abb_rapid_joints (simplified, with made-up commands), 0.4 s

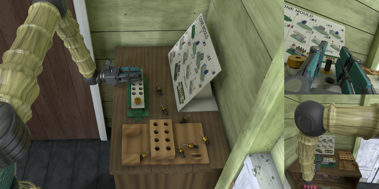R joints 97 -18 -6 86 -84 -97 -11, 743 -314 928, 17 -96 24, -98 -17 -1, 30. Torso joints 764. Base. Camera -162 -662 1852, 63 22 -74, 33 -94 0
MoveAbsJ [96.9,-17.9,-6.1,86.1,-84.1,-96.7,-10.9], v10, fine, tool0;
g_MoveTo 29.6;
Set_torso [764.1];
Set_base [0.0,0.0,0.0];

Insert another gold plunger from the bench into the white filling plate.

MoveAbsJ [98.4,-16.4,-0.8,87.2,-85.7,-98.6,-9.7], v80, fine, tool0;
Set_torso [765.2];
